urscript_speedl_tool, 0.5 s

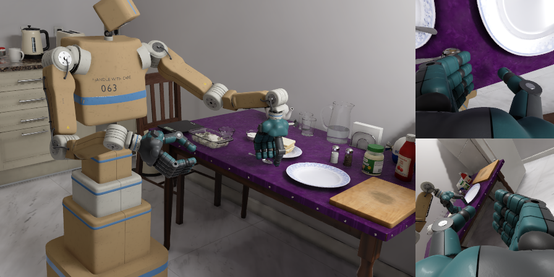R -38 588 1548, 96 25 11, -9 69 -72, 44, tips 0 -36 180, 43 33 183, 14 33 183, -14 33 183, -43 33 183. L 321 694 1880, 3 100 1, 34 0 -94, 62, tips 0 45 180, 43 -42 184, 14 -42 184, -14 -42 184, -43 -42 184. Camera 765, 2 32 95, 100 -6 0

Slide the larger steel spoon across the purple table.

speedl(in_tool([0.000, 0.000, 0.000, 0.00, 0.00, 0.00]), a=5) # right
rq_move(182) # right
set_thumb([0.000, 0.000, 0.000]) # right
set_index([0.000, 0.000, 0.000]) # right
set_middle([0.000, 0.000, 0.000]) # right
set_ring([0.000, 0.000, 0.000]) # right
set_little([0.000, 0.000, 0.000]) # right
speedl(in_tool([0.003, -0.039, -0.014, 0.00, 0.06, 0.71]), a=5) # left
rq_move(153) # left
set_thumb([0.000, 0.000, 0.000]) # left
set_index([0.000, 0.000, 0.000]) # left
set_middle([0.000, 0.000, 0.000]) # left
set_ring([0.000, 0.000, 0.000]) # left
set_little([0.000, 0.000, 0.000]) # left
